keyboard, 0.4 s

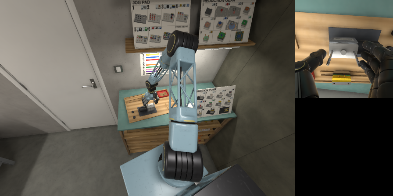R 33 931 738, -2 100 -1, -96 -2 -29, 94, tips 0 -60 176, 30 56 178, 0 57 178, -30 57 178. Camera 1916, 0 75 66, 100 0 0

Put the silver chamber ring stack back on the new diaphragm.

> a19 r27 w66 x1
